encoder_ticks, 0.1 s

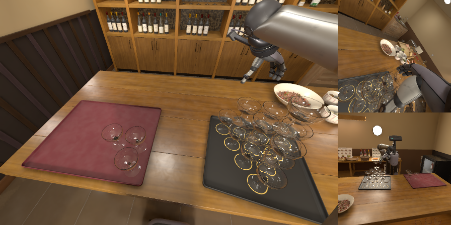R joints 146 25 40 73 -77 -93 91, 554 -240 1258, 0 -2 -100, 39 -92 2, 81, tips 12 -19 99, 18 97 99, 3 98 101, -10 98 97. Torso joints 826. Base. Camera 131 9 1500, 68 9 -72, 13 -99 0
3714,2332,2499,2883,1174,987,3085,81,12,-19,99,18,97,99,3,98,101,-10,98,97,826,0,0,2048

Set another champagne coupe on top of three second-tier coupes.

3662,2286,2540,2860,1178,1070,3017,81,12,-19,99,17,98,100,3,99,100,-11,98,97,826,0,0,2048
